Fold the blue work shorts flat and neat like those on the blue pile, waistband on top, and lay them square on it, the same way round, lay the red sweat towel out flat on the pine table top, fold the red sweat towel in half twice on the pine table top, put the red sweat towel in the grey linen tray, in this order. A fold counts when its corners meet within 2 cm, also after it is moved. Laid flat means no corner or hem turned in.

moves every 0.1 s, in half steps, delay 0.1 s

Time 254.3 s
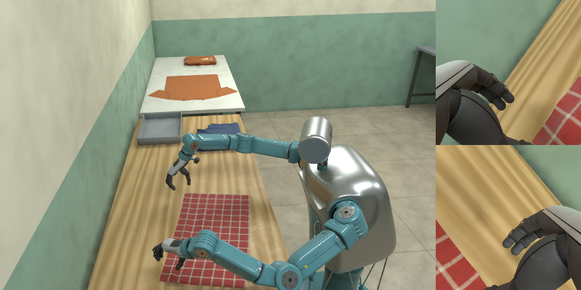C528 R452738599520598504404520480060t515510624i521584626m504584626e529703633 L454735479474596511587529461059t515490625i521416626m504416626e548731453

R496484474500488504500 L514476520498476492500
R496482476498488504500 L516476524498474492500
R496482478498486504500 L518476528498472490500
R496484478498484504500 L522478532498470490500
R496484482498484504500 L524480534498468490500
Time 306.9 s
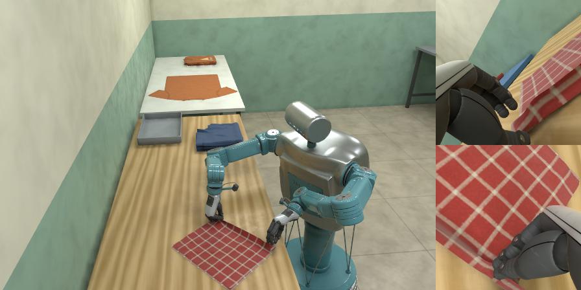C528 R498750552536587535439550439000t513540626i521546624m504551626e496716620 L549749516463583458555556562031t515476625i521430625m504430625e605693490

L504502500494500504500t500494500i500505500m500505500e488498508
L506504502492498506500t500494500i500505500e480494510
L504504502494498506500t500495500i500505500m500505500e478488516
L504504502494498506500t500499500i500501500m499500500e472474526
L506502500494498504500t500495499i500504499m500501500e468458538
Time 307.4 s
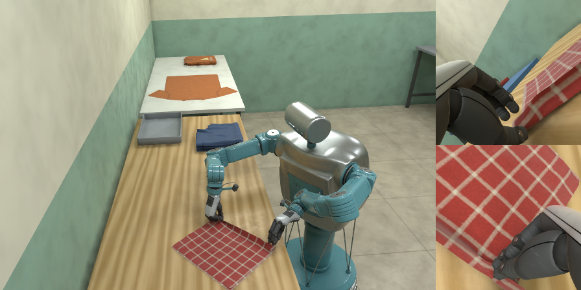C528 R498750552536587535439550439000t513540626i521546624m504551626e496716620 L550750516459578453551562559018t515469625i521437625m504436625e600690494

L504502500496498502500t500499500i500502500m500502500
Lt500497500i500502500m500501500
L500504498500500500500t500494498i500504499m500502499e496498506
L498508500t500501500i500500501m500501500
L498510500i500499500
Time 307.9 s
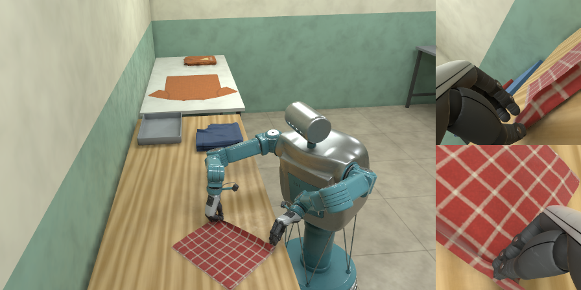C528 R498750552536587535439550439000t513540626i521546624m504551626e496716620 L550751516458577451550564558010t516464623i521440625m504438625e597687498

L500512498
hold
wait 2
L498504498t500499500i500502500m500502500
L496506496t500496500i500504500m500505500
L494508492
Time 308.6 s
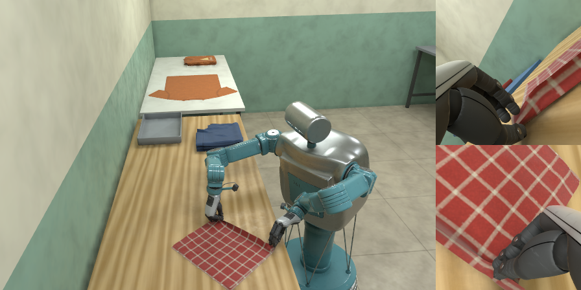C528 R498750552536587535439550439000t513540626i521546624m504551626e496716620 L550753515458577451550564558011t516465624i521439625m504439625e596688498

L494506492i500504500m500505500
L496504496t499499501i500504500m500505500
Lt499499501i500504500m500505500
Lt499499501i500505500m500505500
Lt500497501i500505500m500505500
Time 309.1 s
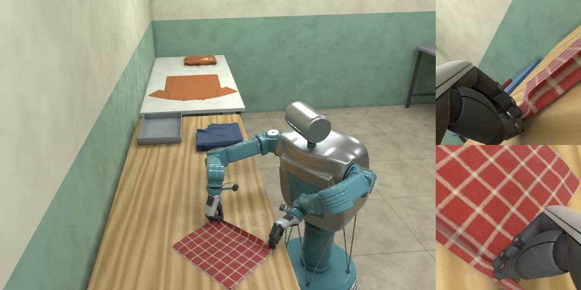C528 R498750552536587535439550439000t513540626i521546624m504551626e496716620 L549753514458577451550564558000t515460624i521445625m504447625e597689498

Lt500497501i500506500m500506500
Lt500495500i500506499
Lt500495499
Lt500494498i499506498m500503498
Lt501490496i498509497m501504497
Lt501486495i498511496m501505497
hold
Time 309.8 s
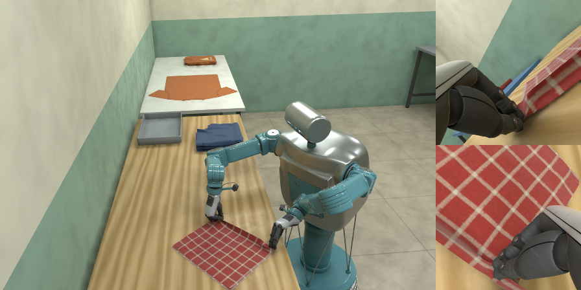C528 R498750552536587535439550439000t513540626i521546624m504551626e496716620 L549754514458577451550564558000t515457625i521449626m504452625e597689498

hold
L498492498502502498500
L494484496504502496500e516474496
L492476494506502494500e526466492
L492474494508504492500e534466490
L492474494510504492500e538466488
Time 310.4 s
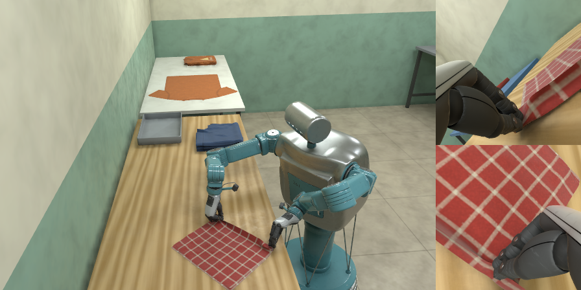C528 R498750552536587535439550439000t513540626i521546624m504551626e496716620 L548750513460580455553560560000t514457625i521449626m504453625e602682496

L492472494510504492500e538468488
L492474494510504490500e540466493
L492474496512504490500e538474494
R500502500 L490478494512502490500t501500500i500500499m500497500e534480494
L492478494510502490500
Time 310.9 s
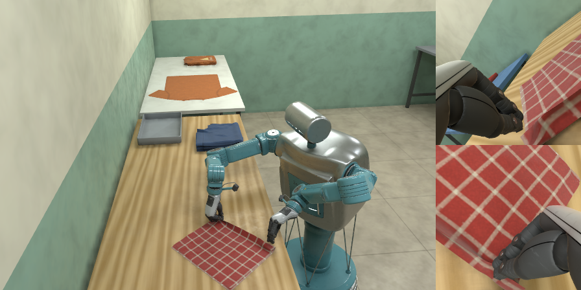C528 R498750552536587535439550439000t513540626i521546624m504551626e496716620 L546744512466587465560549563000t514457625i521449626m504453625e612674494

L494482498510504490500t500500499
L494486498508502492500t500498499i501500500
L496490498506502494500t501496498
L498492498506502494500m500501500
hold
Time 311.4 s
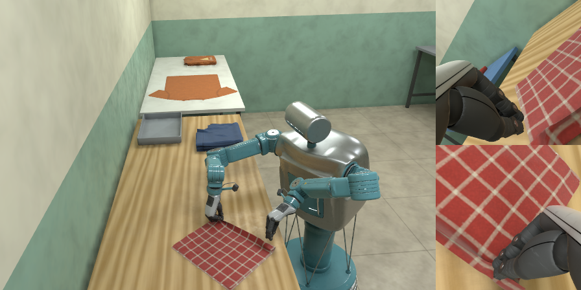C528 R498750552536587535439550439000t513540626i521546624m504551626e496716620 L545740512473592472565539565000t514459625i522450625m504450625e618672493

hold
hold
L500500500
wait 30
Li500501499
hold
hold
Li500499500
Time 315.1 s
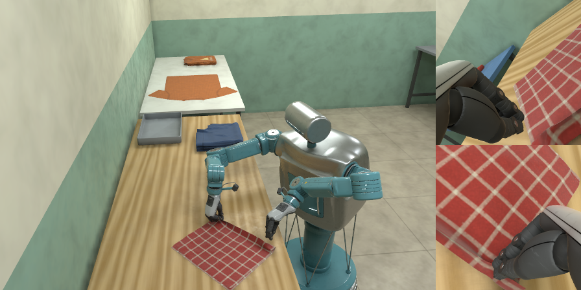C528 R498750552536587535439550439000t513540626i521546624m504551626e496716620 L545739512474593473565538566000t514460625i521451625m504450625e618671493

hold
hold
Lt500496499
Li500498500
hold
Lt501497499
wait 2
L502502502t500502499i501490502m500495500
L504506502498498502500t500513500i502484502m500489501
L508510504t500520500i501478501m500480500
L510514504498498502500t501519500i500481500m500484500
L510514504498498504500t501511500i499486499m500487500
L508516504496498504500i499494499m500493500
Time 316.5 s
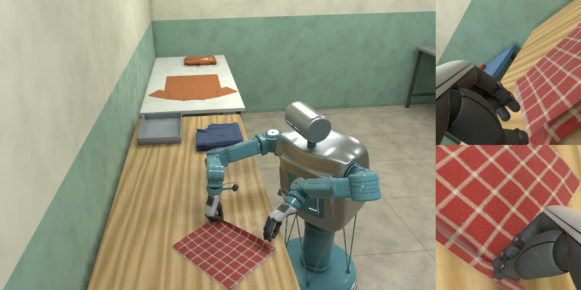C528 R498750552536587535439550439000t513540626i521546624m504551626e496716620 L547742512472592472564540566034t514479624i522429627m504431625e616673492

L508518504496500504500
L506520502496498504500e482506504
L506520500496498502500t500499500i499501500e480506508
L504518502496498502500e482512502
L504516502e486514500
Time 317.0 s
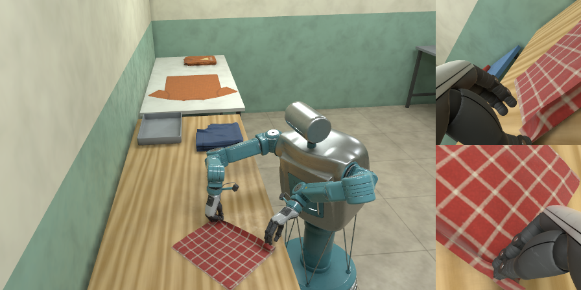C528 R498750552536587535439550439000t513540626i521546624m504551626e496716620 L548747513470590468562544565040t515481624i521426626m504426625e611676493

L504516500498500502500
L502516500498500502500
L500512500498498502500
L500506500498498502500
hold
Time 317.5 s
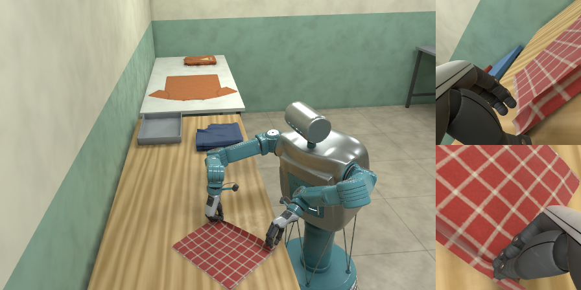C528 R498750552536587535439550439000t513540626i521546624m504551626e496716620 L549750513468588466560547565040t515481624i521426626m504426625e608679493

hold
L504504502496500502500t500497500i500504500m500503500
L506506504494500506500t500495500i500507500m500505500
L506506506492500508500t500495500i500507500m500505500
L504506506492500508500t500495500i500505500m500505500
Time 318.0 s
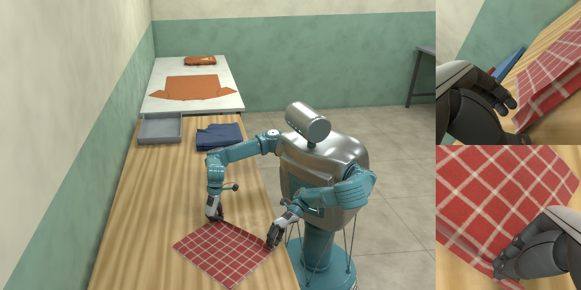C528 R498750552536587535439550439000t513540626i521546624m504551626e496716620 L549751513466586463558551564032t515477624i521431626m504430625e606681494

L504506506492500508500t500496500m500504500
L506508504492500506500t501499500i500503499m500501500
Lt501495499i500505498m500502499
Lt500500501i501500500m500501500
Lt500501501
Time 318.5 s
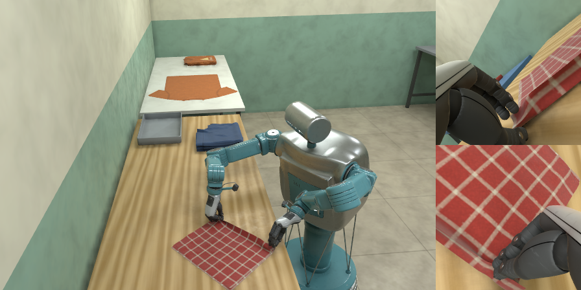C528 R498750552536587535439550439000t513540626i521546624m504551626e496716620 L550752515461582458556557560019t515470624i521438625m504434625e602684495

hold
Lt499503501i500499500
L498502498t500498500i500504500m500505500
Lt500497499i499504499m500502499
L496504496t500492498i499506498m500503499
L496504494t501489497i499508498m500503499e498496504
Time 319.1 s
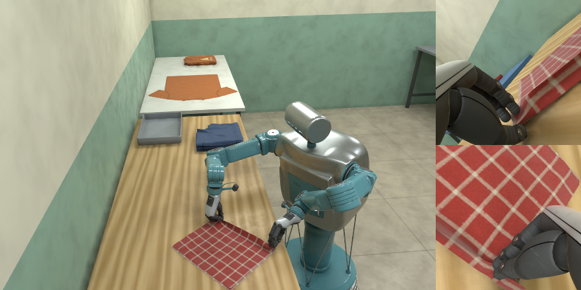C528 R498750552536587535439550439000t513540626i521546624m504551626e496716620 L550753514461582458556557560012t515466623i521440625m504438625e602684495

L496502494m500503499
L494500496t499505502i501497502m500500501
Lt499505502i501497501m500499501
Lt499500500i500501500m500501500
Lt500495499m500503499
